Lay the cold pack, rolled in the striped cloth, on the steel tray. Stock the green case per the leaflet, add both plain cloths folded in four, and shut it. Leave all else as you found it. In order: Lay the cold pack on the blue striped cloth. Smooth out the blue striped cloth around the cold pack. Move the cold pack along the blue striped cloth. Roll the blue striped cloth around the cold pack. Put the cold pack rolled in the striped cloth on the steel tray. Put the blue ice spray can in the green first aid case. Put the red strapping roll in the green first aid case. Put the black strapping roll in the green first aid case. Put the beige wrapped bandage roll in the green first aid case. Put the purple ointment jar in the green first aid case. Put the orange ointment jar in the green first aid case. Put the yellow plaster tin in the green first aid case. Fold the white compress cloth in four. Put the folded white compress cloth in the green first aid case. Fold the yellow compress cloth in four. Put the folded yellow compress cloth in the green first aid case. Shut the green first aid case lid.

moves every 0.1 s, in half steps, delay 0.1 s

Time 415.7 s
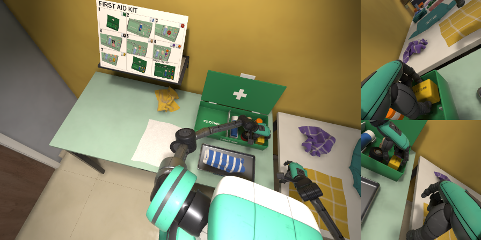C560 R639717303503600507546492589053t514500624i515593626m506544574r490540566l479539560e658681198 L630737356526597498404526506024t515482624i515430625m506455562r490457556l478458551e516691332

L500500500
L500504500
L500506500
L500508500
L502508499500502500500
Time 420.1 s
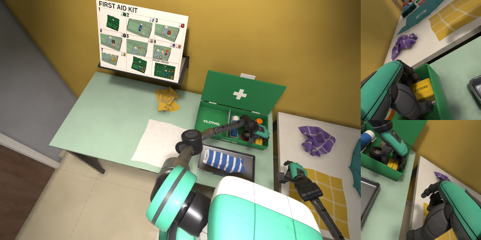C560 R639717303503600507546492589053t514500624i515593626m506544574r490540566l479539560e658681198 L630744355515599493402516511023t516481624i516431625m506455562r490457556l478458551e523690330

L500502500499502498500
L500502500499508498500
L500502500497512497500
L501502502493508498500t500486497
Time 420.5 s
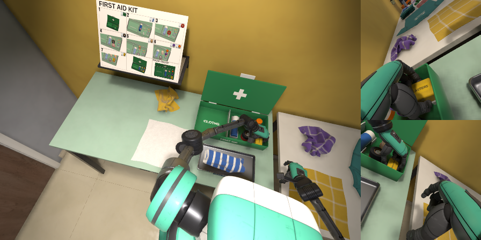C560 R639717303503600507546492589053t514500624i515593626m506544574r490540566l479539560e658681198 L630744355516598492403517516023t517481624i515431625m506455562r490457556l478458551e524690330

L501504502490502501500
L501506502490500503500
L501504502492500502500
hold
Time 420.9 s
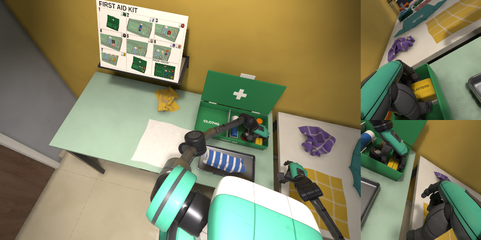C560 R639717303503600507546492589053t514500624i515593626m506544574r490540566l479539560e658681198 L630744355515598485403517515023t516481624i515431625m506455562r490457556l478458551e528689329

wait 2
Lt499486498
L497504499
hold
L497504497
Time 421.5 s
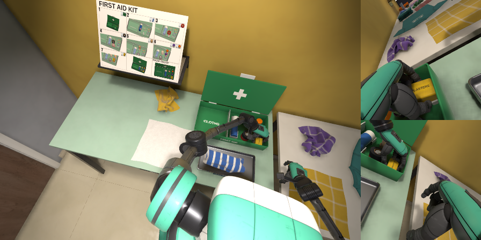C560 R639717303503600507546492589053t514500624i515593626m506544574r490540566l479539560e658681198 L630744355515598485403517515023t516481624i515431625m506455562r490457556l478458551e528689329

hold
L499504496499502498500
hold
L499504498500500500500
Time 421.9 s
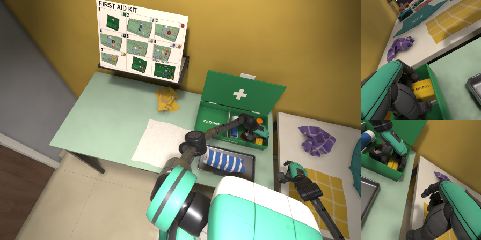C560 R639717303503600507546492589053t514500624i515593626m506544574r490540566l479539560e658681198 L630744354515598485403518516022t514480624i515430625m506455562r490457556l478458551e527690329

hold
hold
L497500499t501489498i501512497
L496496499500502500500t500496499i500505499
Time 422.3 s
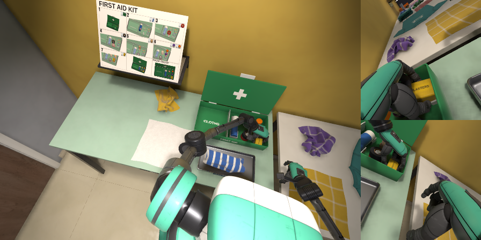C560 R639717303503600507546492589053t514500624i515593626m506544574r490540566l479539560e658681198 L630744354515598485403517516022t514480624i515430625m506455562r490457556l478458551e527690329

Lt500501500i500499500
hold
Lt501502500i501499500
Lt500503500i500499500
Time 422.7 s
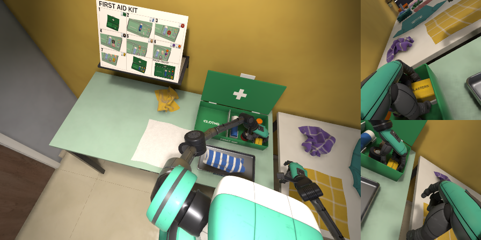C560 R639717303503600507546492589053t514500624i515593626m506544574r490540566l479539560e658681198 L629744354515598485403517517025t514481624i515428625m506455562r490457556l478458551e527690329

L500498500i500499500
Lt500501500
Lt500499500
hold
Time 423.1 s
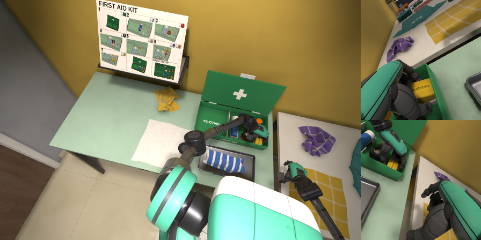C560 R639717303503600507546492589053t514500624i515593626m506544574r490540566l479539560e658681198 L629744354515598485403517516028t514484624i515426625m506455562r490457556l478458551e527690329

hold
L500494500
L500490500
L500482500
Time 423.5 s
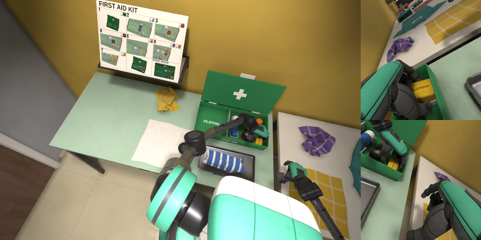C560 R639717303503600507546492589053t514500624i515593626m506544574r490540566l479539560e658681198 L629743354515598485403517516027t514483624i515426625m506455562r490457556l478458551e527690329

L500476500500498500500
L500472500
L500474500
L501472502507498502500i500499500m500501502r500501502l500501501
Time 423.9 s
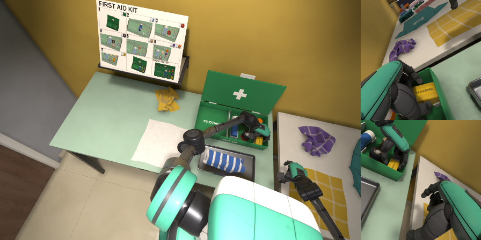C560 R639717303503600507546492589053t514500624i515593626m506544574r490540566l479539560e658681198 L630738354515598485403517516027t514483624i515426625m506455562r490457556l478458551e525688331

L503472501511496503500i500498500m500501507l500501504
L505472503513494502500m500501508r500502506l500501503
L505474503513494500500t501500500m500501507r500501504l501501505e487484513
L503480503511496501500m500500505
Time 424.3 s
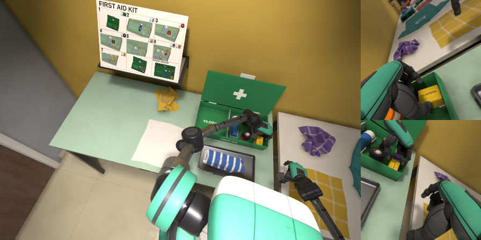C560 R639717303503600507546492589053t514500624i515593626m506544574r490540566l479539560e658681198 L630733355514599494402515514027t514483624i515425625m506456570r490459560l478460554e523686333

L501488502506498500500r500500502l500500503
L502496499504498501500m500500502r500500502l500500502
hold
L500498500500500500500m500500501r500500502l500500501
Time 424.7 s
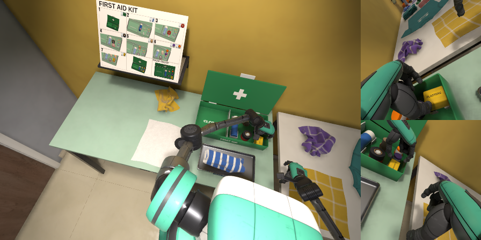C560 R639717303503600507546492589053t514500624i515593626m506544574r490540566l479539560e658681198 L631731356514599499402514512027t515483624i515424625m506457573r490459563l478460558e522685334

Lr500500502l501500501
Lt500498500i500502500r500501502l501501501
L499500504501502502500t500495500i500505500
L501502508499504504500
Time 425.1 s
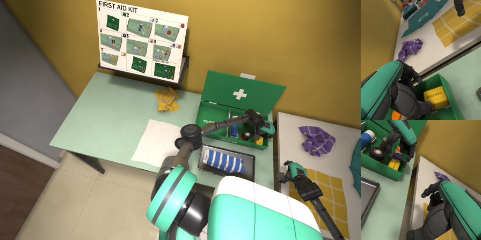C560 R639717303503600507546492589053t514500624i515593626m506544574r490540566l479539560e658681198 L631730356514599499402514513027t515482624i515424625m506456574r490459565l479461559e522685334

L503502516500506506500i500505500
L505504522501508508500t500497500i500505500
L505510522501510510500t500497500i500505500
L503514516501512510500i500505500
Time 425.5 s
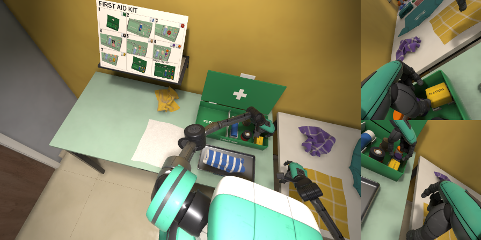C560 R639717303503600507546492589053t514500624i515593626m506544574r490540566l479539560e658681198 L631732360508600498402509518018t515477624i515431625m506456574r490460566l479461559e530681332

L501514510502508508500t500497500i500505500
L502512506501504504500t500497500i500505500
L501506502501502502500t499497500i500505500
L500502500t499497500i500505500
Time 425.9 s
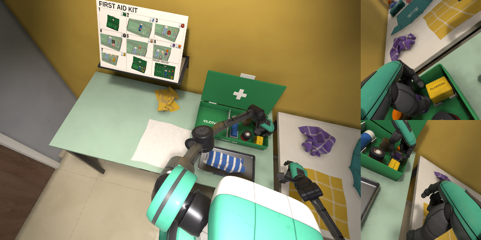C560 R639717303503600507546492589053t514500624i515593626m506544574r490540566l479539560e658681198 L631734362504600498403504523013t515474624i515436625m506456574r490460566l479461559e535679330

Lt500496500i501505500
Lt500496500i500505500
Lt500496500i500505500
Lt500496500i501505500
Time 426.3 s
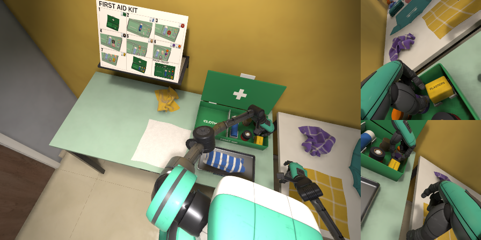C560 R639717303503600507546492589053t514500624i515593626m506544574r490540566l479539560e658681198 L631735362504600498403504523006t515470624i516442626m506456574r490460566l479461559e535679329

Lt500496500i501506499
Lt500496500
Lt500496500
Lt500496500i500501500
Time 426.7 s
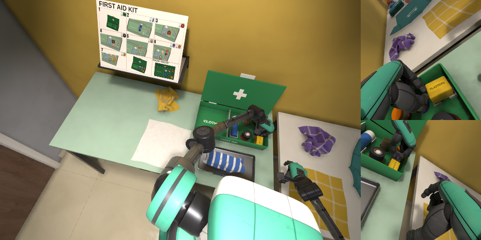C560 R639717303503600507546492589053t514500624i515593626m506544574r490540566l479539560e658681198 L631735362504600498403504523000t515465624i517449625m506456574r490460566l479461559e535679329

Lt500496500
Lt500496500
L500500500t500495500
L500504500t500495500
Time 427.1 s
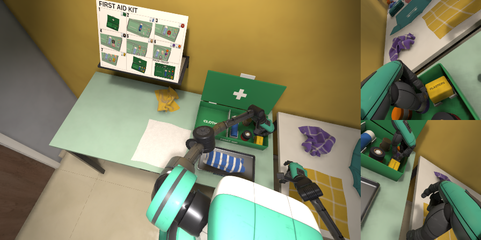C560 R639717303503600507546492589053t514500624i515593626m506544574r490540566l479539560e658681198 L631735362504600498403504523000t515461624i517449625m506456574r490460566l479461559e535679329

L500506500t501496499i501505499m500500499
L500506500t501495498i501506498m500500497r500499498l500499498
L500500500t500494497i501509497r500500497l500500498
Lt501491497i502510497m500500497l501500497
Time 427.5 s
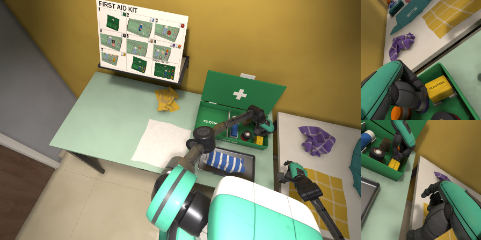C560 R639717303503600507546492589053t514500624i515593626m506544574r490540566l479539560e658681198 L631736362504600498403504523000t515460625i517449625m506456572r490460565l479461558e536679329

Li502509497m500500497r500500497l501500497
Lt501491497m500500497r500500497
Lt501494498i500503499m500500497r500500497l500500498
Lt501495498i500502499r499499499l500499499
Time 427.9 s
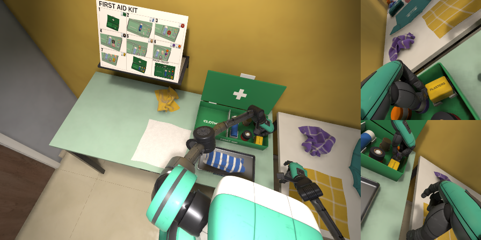C560 R639717303503600507546492589053t514500624i515593626m506544574r490540566l479539560e658681198 L631736362503600498403504523000t515460625i518451625m506456569r491460561l479461555e536679329

Lt500497499i499500500m500500501r499499500l500499501
Lt500496499i500501500m500500502r500499502
Lt500496499m500500503r500500503l500500502
Lt501494498i501503499m500500501r500500501
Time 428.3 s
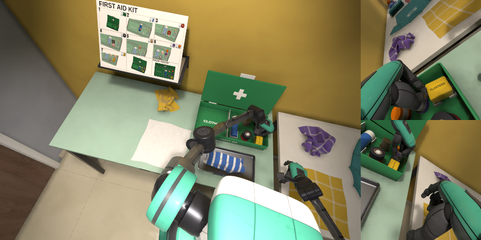C560 R639717303503600507546492589053t514500624i515593626m506544574r490540566l479539560e658681198 L631735362504600498403504523000t515460624i517449626m506456570r490459562l479460556e536679329

Ll500501500
Lm500500499r500500499l500500499
L500500500t500496499r500500499
L501502502502500499500m500500499
L503504501m500500499r500499499
L503504501
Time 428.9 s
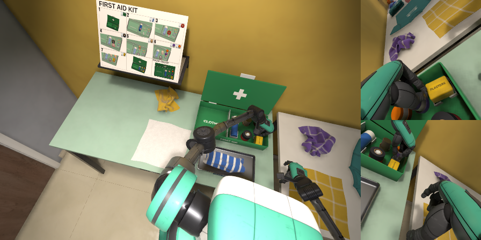C560 R639717303503600507546492589053t514500624i515593626m506544574r490540566l479539560e658681198 L632736362504600499403504523000t515460624i518449626m506456569r490459561l478460555e536679329

L502504499
L500504500
L498506501
L500500500i500503499
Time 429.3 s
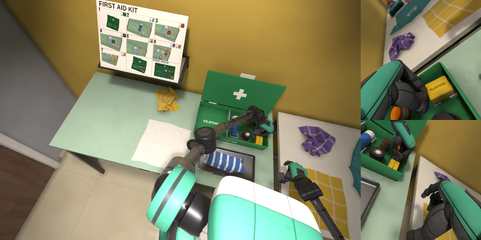C560 R639717303503600507546492589053t514500624i515593626m506544574r490540566l479539560e658681198 L632736362504600499403504523000t515460624i518449626m506456568r490459561l478460555e537679328

hold
hold
L498500501
hold
Lt501497498
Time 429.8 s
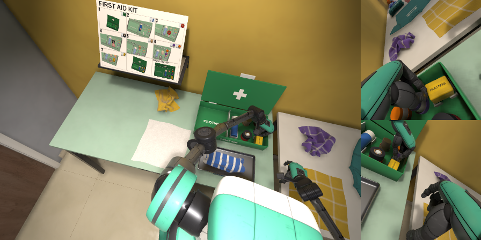C560 R639717303503600507546492589053t514500624i515593626m506544574r490540566l479539560e658681198 L632736362504600499403504523000t514460624i517448626m506456568r490459561l478460555e536679329

hold
hold
L500502500501500502500
L499504498
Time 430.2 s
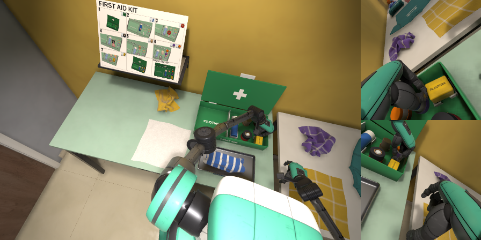C560 R639717303503600507546492589053t514500624i515593626m506544574r490540566l479539560e658681198 L632736362504600499403504523000t515460623i517449626m506456568r490459561l478460555e536679329

Lt500496499
L497504499
L497504499t501493498i501505498
L497504497t501491498i501508497m500499498r500500498l500499498
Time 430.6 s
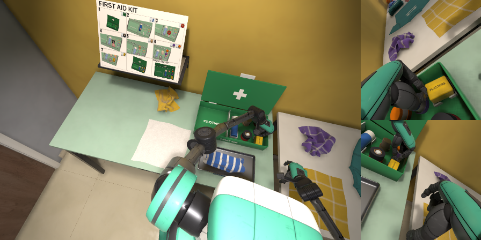C560 R639717303503600507546492589053t514500624i515593626m506544574r490540566l479539560e658681198 L632737362503600500403503523000t514460624i517449626m506456568r490459561l478460555e537679328

Lm500500497r500500497l501499498
L499506496t502491498i501508497m500500497l501499498
Lm500500497r500499498l500499498
L499504496r500499498
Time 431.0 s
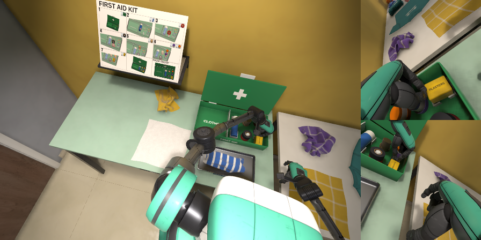C560 R639717303503600507546492589053t514500624i515593626m506544574r490540566l479539560e658681198 L632737361503600500403503523000t513459624i517449625m506456565r490458558l479459553e536680329

L499504498t502491497i501509497m500499498l500499498
Lr499499498l500500499
hold
hold
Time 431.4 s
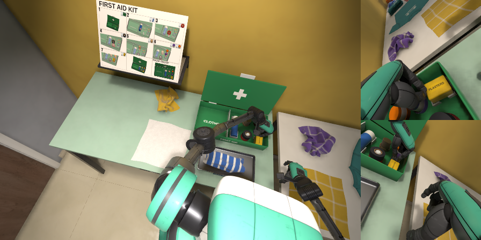C560 R639717303503600507546492589053t514500624i515593626m506544574r490540566l479539560e658681198 L632737361503600500403503523000t513459624i517449625m506455563r490457556l478458551e536680329

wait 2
L499502498
L499504498499500498500
L500506500
L500506500
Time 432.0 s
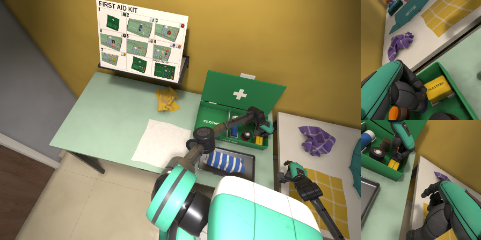C560 R639717303503600507546492589053t514500624i515593626m506544574r490540566l479539560e658681198 L632738361504600500403504523000t512459624i517450625m506455563r490457556l478458551e536681329

L499508498
L499508498
L499508498t504491498
L501508496
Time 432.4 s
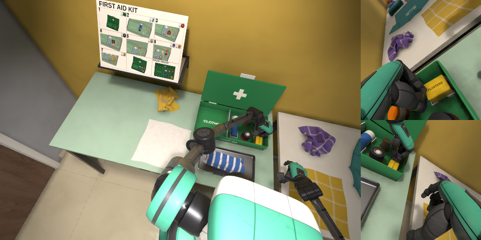C560 R639717303503600507546492589053t514500624i515593626m506544574r490540566l479539560e658681198 L632739362504600500403504523000t511459624i517450625m506455563r490457556l478458551e536681328

L501510496t505492498i501507497
L499510496t505494498i500505498m500501502r500501502l501501501
L499510496t506493498i501506498m500501504r500501504l501501503
L499510496t506491497i501508497m500500502r500500502l501501501
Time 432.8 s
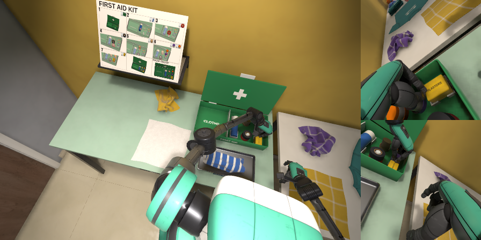C560 R639717303503600507546492589053t514500624i515593626m506544574r490540566l479539560e658681198 L632740362504600500403504523000t509459624i517450625m506456564r490458557l478459552e537681328

L500498500500500500500m500499499r500499499
L499498496l500499498
Lm500500498
L499502498r500500499
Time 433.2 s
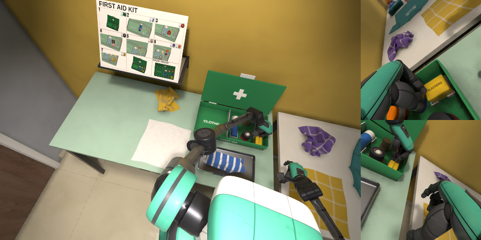C560 R639717303503600507546492589053t514500624i515593626m506544574r490540566l479539560e658681198 L632739362504600500403504523000t510459624i517451625m506455564r490457557l478459552e536681328

Lm500500499
hold
hold
L499498496t506494499i501504499m500500501
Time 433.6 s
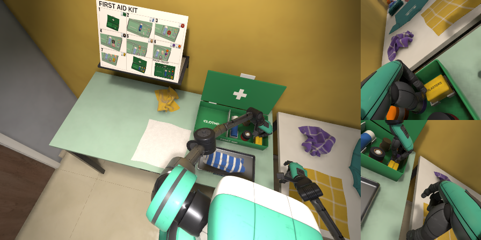C560 R639717303503600507546492589053t514500624i515593626m506544574r490540566l479539560e658681198 L632740362504600500403504523000t510459624i517451625m506455563r490457556l478458551e536681328

L499492496499500503500t505507500i499491501m500501505r500502503l500501501
L497482497t505520501i498480501m500499507r500501505l500501504
L497470497t505520501i498478501m500501509r500502508l501502507
L496462499t505522500i499478499m500501507
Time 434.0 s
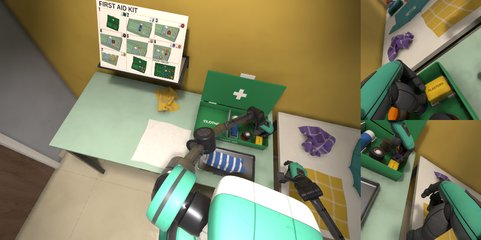C560 R639717303503600507546492589053t514500624i515593626m506544574r490540566l479539560e658681198 L631736361503600499403503523013t514473625i515435626m506455570r490459561l478460555e535680329

L498458501t502511500i499489499r500501505
L499466503t500504500i499496500r500500502l500500502
L500478500
L500488500t499498500i500501500
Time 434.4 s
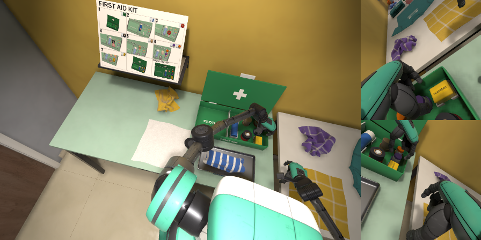C560 R639717303503600507546492589053t514500624i515593626m506544574r490540566l479539560e658681198 L631729361503600499403503523028t515483624i514424626m506457574r490460566l478461559e534678331

hold
Lt500499500
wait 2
R498500501 L496494499500498500500
R496500501 L487488498500494500500
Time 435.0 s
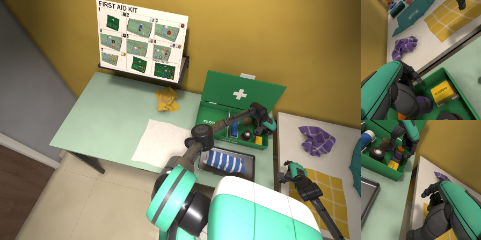C560 R639717303503600507546492589053t514500624i515593626m506544574r490540566l479539560e658681198 L631729361503600499403503523026t515482624i515425625m506457574r490460566l478461559e533678331

R492500502 L470478497500486500500
R487500506498500501500 L451466497500480500500
R484500508 L439462495498476501500
R484502508498502501500 L438468491498474501500e414498528
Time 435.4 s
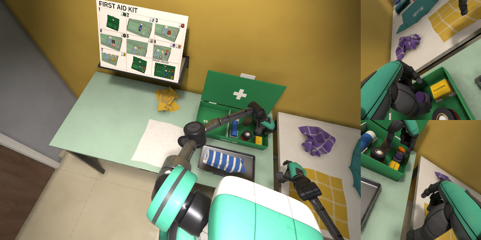C560 R637717304503600507546493589053t514500624i515593626m506544574r490540566l479539560e657683201 L624723361503600500401503512026t515482624i515425625m506457574r490460566l478460559e518680337

R485502507498502501500 L439480488498472501500
R485502507 L441492488499470503500
R486502509498500501500 L443498487499468503500
R485502507496500501500 L443500487498468501500
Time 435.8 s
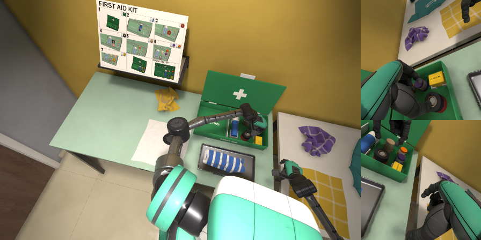C560 R635718305503600506547494588053t514500624i515593626m506544574r490540566l479539560e657686204 L612720359503600500400503493026t515482624i515425625m506457574r490460566l478460559e505680340

R484502508 L441500486498468501500
R484502508498502501500 L440500484499468503500
R485500507 L441500481499468503500
R485502507498502501500 L443500481499468503500
